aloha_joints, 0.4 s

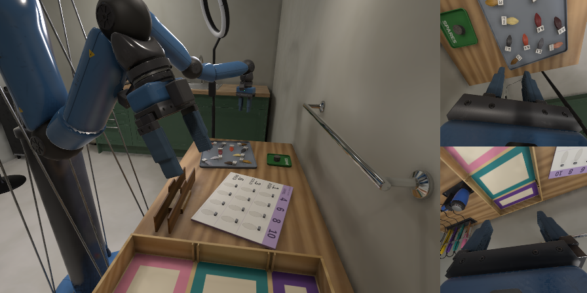R joints 15 5 137 0 -114 0, 464 -318 380, 43 -12 -89, 25 97 0, 94. L joints 40 42 55 0 -96 26, 532 593 243, 0 0 -100, -91 40 0, 38. Torso joints 830. Base. Camera 556 -644 540, -12 91 -39, 99 14 2
[0.700, 0.728, 0.953, 0.002, -1.683, 0.455, 0.40, 0.255, 0.082, 2.385, -0.005, -1.997, -0.001, 1.00, 0.830, 0.000, 0.000, 0.000]

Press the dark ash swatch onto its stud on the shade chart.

[0.704, 0.726, 0.958, 0.004, -1.685, 0.451, 0.40, 0.252, 0.078, 2.394, -0.008, -2.000, 0.000, 1.00, 0.830, 0.027, -0.020, -0.015]
